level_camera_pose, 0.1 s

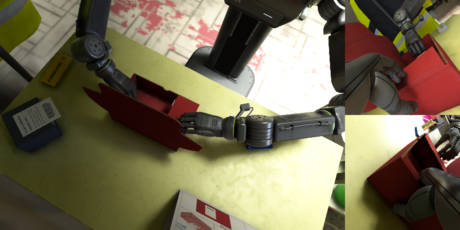R -101 707 319, -3 98 -21, 93 -6 -37, 7, tips 13 32 103, 18 52 105, 4 51 104, -10 51 101, -23 50 92. L 103 650 205, -47 88 8, 86 47 -21, 45, tips 12 -11 105, 19 -70 105, 3 -67 105, -11 -68 102, -23 -70 92. Base. Camera 730, 7 94 34, 100 -8 0
R475677330497598479593494463007t500500500i500500500m500500500r500500500l500500500 L526662301453588508586547479045t500500500i500500500m500500500r500500500l500500500 B500500500

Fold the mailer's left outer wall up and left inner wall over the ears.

R475677330498598479593494463001t503514495i499489496m500495497r500499500 L523665303455589507583544467045i499502500m500499501
